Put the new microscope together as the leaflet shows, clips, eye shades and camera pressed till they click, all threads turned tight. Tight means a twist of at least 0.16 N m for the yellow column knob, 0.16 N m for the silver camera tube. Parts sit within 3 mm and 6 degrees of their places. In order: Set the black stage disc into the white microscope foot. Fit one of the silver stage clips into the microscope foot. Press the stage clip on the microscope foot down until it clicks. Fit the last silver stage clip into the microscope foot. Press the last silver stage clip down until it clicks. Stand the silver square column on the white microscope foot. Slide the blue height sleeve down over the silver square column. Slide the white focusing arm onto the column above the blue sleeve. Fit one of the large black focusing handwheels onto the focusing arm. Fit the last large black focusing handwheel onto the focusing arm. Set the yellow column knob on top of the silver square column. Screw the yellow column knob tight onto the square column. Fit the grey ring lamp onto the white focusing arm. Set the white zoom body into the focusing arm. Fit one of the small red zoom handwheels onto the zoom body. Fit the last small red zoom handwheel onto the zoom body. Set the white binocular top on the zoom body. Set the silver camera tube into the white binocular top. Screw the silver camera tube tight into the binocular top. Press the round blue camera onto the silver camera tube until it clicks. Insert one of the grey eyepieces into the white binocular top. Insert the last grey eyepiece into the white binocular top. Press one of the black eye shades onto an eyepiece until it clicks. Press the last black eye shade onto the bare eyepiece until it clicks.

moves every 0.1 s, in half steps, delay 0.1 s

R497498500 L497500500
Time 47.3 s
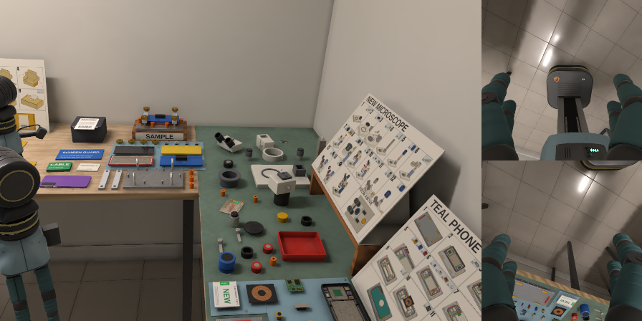C527 R428626368500600500444500583112t519434631i519566631m481566631r481434631e377600318 L372631462500600500556500417112t519566631i519434631m481434631r481566631e298593468

R497494500 L497496500
R497488500e501488501 L497488500e503490500
R497476500e501476501 L497476500e503478500
R496462501e501462501 L496462501e501462501
R496448501e501452504 L496448501e503452500
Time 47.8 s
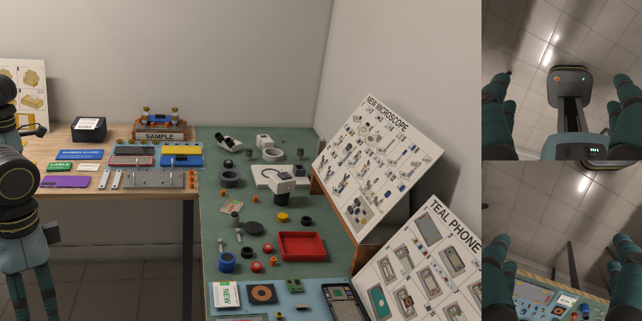C527 R428624368500600500444499583112t519434631i519566631m481566631r481434631e377599318 L372629461499600500556500417112t519566631i519434631m481434631r481566631e298592468

R496434501e501444507 L496436501e504446499
R497430500e500440508 L497430500e506444497
R497434500e501440507 L497434500e504444499
R497438500e501442504 L497440500e504444499
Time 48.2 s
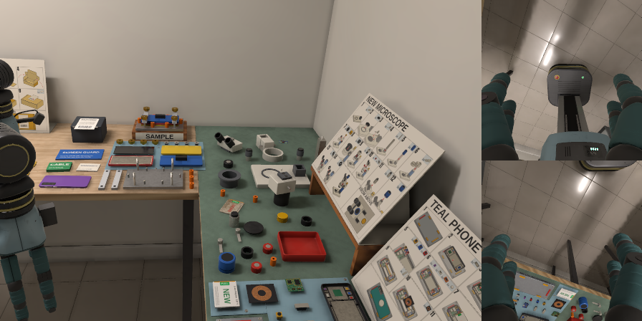C527 R428615368500600500444499583112t519434631i519566631m481566631r481434631e377591319 L372620462500600500556500417112t519566631i519434631m481434631r481566631e298584467

R497442500e501442504 L497442500e503444500
R497440500e501442504 L497442500e503444500
R497440500e501442504 L497440500e503444500
R497442500e501444501 L497444500e503444500
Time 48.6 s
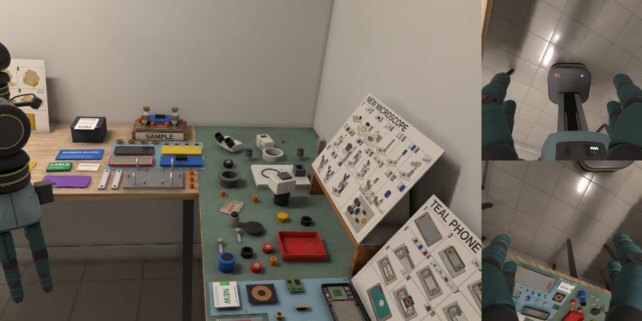C527 R428605368500600500444499583112t519434631i519566631m481566631r481434631e377581319 L372611461499600500556500417112t519566631i519434631m481434631r481566631e298574467

R496442501e501444501 L496444501e503444500
R496442501e501444501 L496444501e503444500
R496442501e501442504 L497442503e503444500
R497442500e500442503 L497442500e503444500
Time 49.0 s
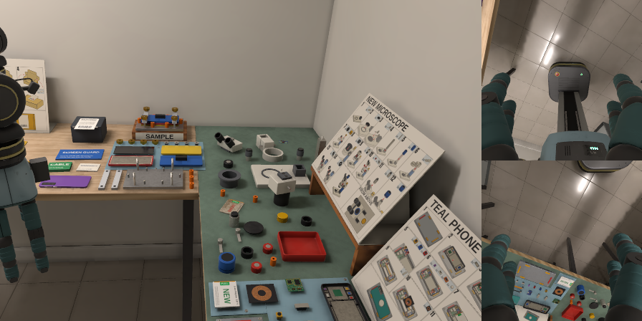C527 R428596368500600500444499583112t519434631i519566631m481566631r481434631e377572319 L372601461499600500556500417112t519566631i519434631m481434631r481566631e298565467

R497442500e501442504 L497442500e503444500
R497444500e501444501 L497444500e503444500
R497442500e503444503 L497444500e503444500
R496442501e503444503 L496442501e503444500
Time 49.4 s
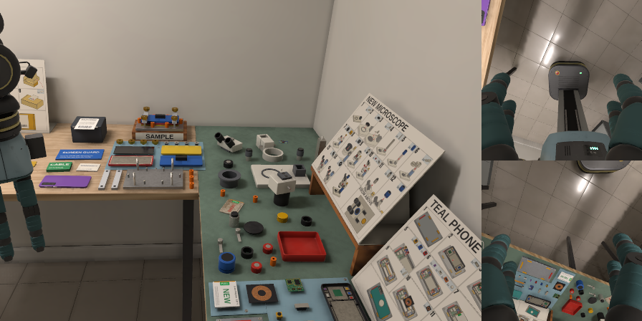C527 R428587368500600500444499583112t519434631i519566631m481566631r481434631e377563319 L372592461500600500556500417112t519566631i519434631m481434631r481566631e298556467

R496442501e503444503 L496442501e503444500
R496448501e501446499 L496448501e500446503
R497460500e501452496 L497460500e500450506
R497474500e503466497 L497474500e501466504
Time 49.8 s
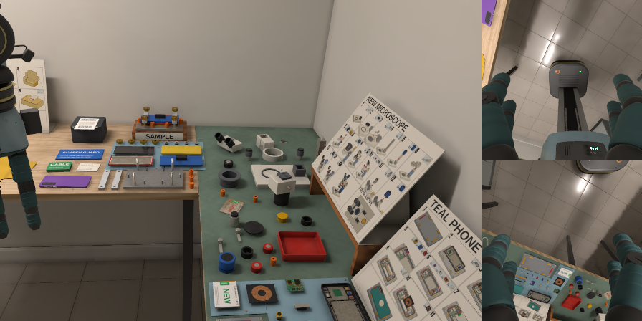C527 R428578368500600500444499583112t519434631i519566631m481566631r481434631e377554319 L372583462500600500556500417112t519566631i519434631m481434631r481566631e298547467

hold
hold
hold
hold
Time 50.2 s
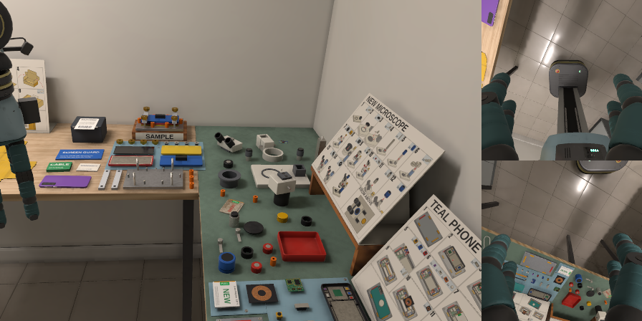C527 R428575368500600500444499583112t519434631i519566631m481566631r481434631e377550318 L372580462500600500556500417112t519566631i519434631m481434631r481566631e298542468

L492518489t500488500i500512500m500512500r500488500
L486540477
L481570460t500489500i500511500m500511500r500489500e486506525
L475590449t500489499i500510499m500510499r500490499
